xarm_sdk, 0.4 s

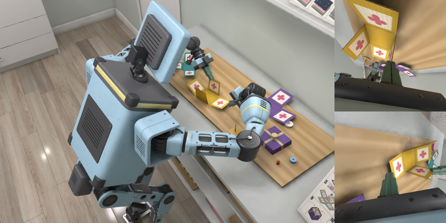R 548 -121 66, -11 63 -77, -14 75 64, 0. L 575 71 104, 5 -71 -70, 98 17 -11, 0. Base. Camera -311 -1058 1267, 34 63 -70, 84 -54 -8
right.set_servo_cartesian([548.4, -120.7, 66.3, 140.1, 0.3, -169.6])
right.set_gripper_position(0)
left.set_servo_cartesian([575.0, 71.5, 103.6, -171.1, 45.1, 106.4])
left.set_gripper_position(3)
base.move(0.0, 0.0, 0.0)

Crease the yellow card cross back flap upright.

right.set_servo_cartesian([547.7, -117.8, 57.2, 140.2, 0.4, -169.6])
left.set_servo_cartesian([574.1, 77.0, 104.4, -170.3, 48.6, 107.1])
base.move(0.1, 0.1, 0.0)
